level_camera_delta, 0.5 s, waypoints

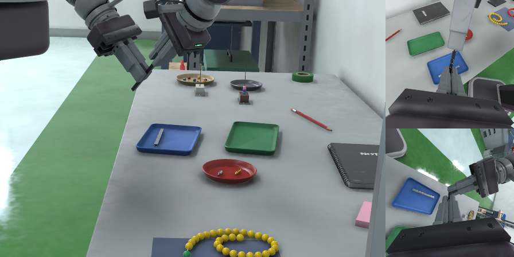R -57 225 1160, -48 70 54, -45 -72 53, 5. L -94 265 1200, 60 70 -39, -64 14 -75, 6. Camera 1201, 1 30 95, 100 -3 0

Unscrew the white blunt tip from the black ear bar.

R500500500565404425495 L499500499501501500494
